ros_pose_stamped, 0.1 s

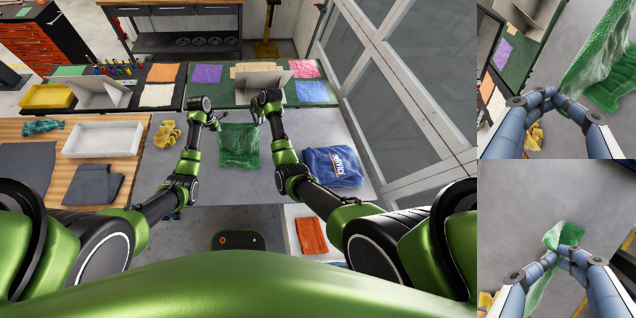R 704 -99 1109, -1 -1 -100, -86 -50 1, 0, tips 0 -6 145, 12 9 147, -12 8 147. L 695 114 1108, 60 -7 -80, -73 -44 -52, 0, tips 0 3 145, 12 -7 147, -12 -7 146. Base. Head 0 62. Camera 101 0 1824, 47 0 -88, 0 -100 0
right_pose: {position: {x: 0.7041, y: -0.0988, z: 1.1090}, orientation: {x: 0.867, y: -0.498, z: -0.002, w: 0.004}}
right_gripper: {position: 0.0000}
right_thumb: {thumb_x: 0.0000, thumb_y: -0.0065, thumb_z: 0.1451}
right_index: {index_x: 0.0115, index_y: 0.0089, index_z: 0.1472}
right_middle: {middle_x: -0.0115, middle_y: 0.0079, middle_z: 0.1468}
left_pose: {position: {x: 0.6954, y: 0.1139, z: 1.1085}, orientation: {x: -0.800, y: 0.509, z: -0.286, w: 0.141}}
left_gripper: {position: 0.0000}
left_thumb: {thumb_x: 0.0000, thumb_y: 0.0034, thumb_z: 0.1448}
left_index: {index_x: 0.0115, index_y: -0.0073, index_z: 0.1470}
left_middle: {middle_x: -0.0115, middle_y: -0.0073, middle_z: 0.1456}
base: {forward: 0.0000, left: 0.0000, turn_left: 0.000}
head: {pan: -0.001, tilt: 1.083}

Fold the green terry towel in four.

right_pose: {position: {x: 0.7101, y: -0.0988, z: 1.1019}, orientation: {x: 0.865, y: -0.502, z: 0.002, w: 0.002}}
right_gripper: {position: 0.0004}
right_thumb: {thumb_x: 0.0000, thumb_y: 0.0191, thumb_z: 0.1299}
right_index: {index_x: 0.0115, index_y: -0.0127, index_z: 0.1365}
right_middle: {middle_x: -0.0115, middle_y: -0.0127, middle_z: 0.1364}
left_pose: {position: {x: 0.7017, y: 0.1144, z: 1.1013}, orientation: {x: -0.793, y: 0.523, z: -0.278, w: 0.145}}
left_thumb: {thumb_x: 0.0000, thumb_y: -0.0205, thumb_z: 0.1290}
left_index: {index_x: 0.0115, index_y: 0.0138, index_z: 0.1358}
left_middle: {middle_x: -0.0115, middle_y: 0.0111, middle_z: 0.1363}
base: {forward: 0.0001, left: 0.0002, turn_left: 0.000}
head: {pan: 0.002, tilt: 1.083}
